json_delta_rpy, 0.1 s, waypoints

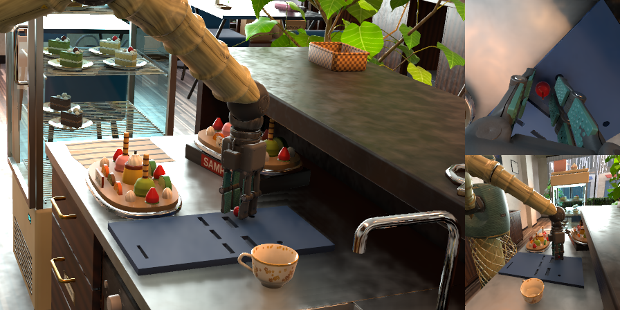R 821 -198 38, 0 0 -100, 65 -76 0, 34. Base. Camera 466 -1686 657, 21 93 -31, 98 -19 8

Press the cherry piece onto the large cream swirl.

{"arm": {"position": {"x": 0.1, "y": -0.2, "z": 0.7}, "rotation": {"roll": -0.1, "pitch": 0.0, "yaw": 0.0}}, "base": {"forward": -0.2, "left": 0.0, "turn_left": 0.0}}
